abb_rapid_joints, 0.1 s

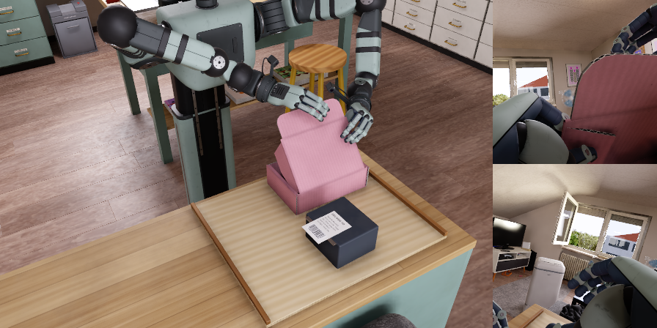R joints 127 24 53 118 9 40 -8, 539 55 1126, 33 67 -66, 89 2 46, 45, tips 13 11 105, 18 68 105, 3 69 105, -11 69 102. L joints 115 42 11 108 -60 13 -43, 550 137 1030, 32 -83 -47, -84 -1 -55, 1, tips 12 -25 103, 17 -38 104, 3 -40 106, -10 -42 101. Torso joints 751. Base. Camera 1296 -502 1683, -72 34 -60, 47 88 -5
T_ROB_R: MoveAbsJ [127.5,24.1,52.7,117.7,9.0,40.0,-8.2], vmax, fine, tool0;
T_ROB_R: g_MoveTo 44.8;
T_ROB_R: Set_thumb [12.6,11.0,104.6];
T_ROB_R: Set_index [17.7,68.2,105.3];
T_ROB_R: Set_middle [3.4,68.6,105.0];
T_ROB_R: Set_ring [-10.5,69.1,102.5];
T_ROB_L: MoveAbsJ [114.9,41.5,11.2,108.2,-60.2,13.4,-43.2], vmax, fine, tool0;
T_ROB_L: g_MoveTo 1.2;
T_ROB_L: Set_thumb [12.5,-25.0,103.3];
T_ROB_L: Set_index [17.3,-37.9,104.0];
T_ROB_L: Set_middle [3.0,-39.7,105.7];
T_ROB_L: Set_ring [-9.9,-42.1,100.6];
Set_torso [750.8];
Set_base [0.0,0.0,0.0];

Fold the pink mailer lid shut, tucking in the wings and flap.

T_ROB_R: MoveAbsJ [127.8,19.7,55.2,118.5,14.9,43.8,-1.2], vmax, fine, tool0;
T_ROB_R: g_MoveTo 45.6;
T_ROB_R: Set_thumb [12.7,10.4,104.8];
T_ROB_R: Set_index [17.7,69.1,105.5];
T_ROB_R: Set_middle [3.4,68.9,104.5];
T_ROB_R: Set_ring [-10.5,68.9,102.5];
T_ROB_L: MoveAbsJ [114.5,41.1,11.5,108.1,-59.8,13.8,-43.0], vmax, fine, tool0;
T_ROB_L: g_MoveTo 0.0;
T_ROB_L: Set_thumb [20.1,-58.1,86.3];
T_ROB_L: Set_index [15.5,-20.3,93.1];
T_ROB_L: Set_middle [5.1,-26.5,97.7];
T_ROB_L: Set_ring [-10.4,-40.5,99.9];
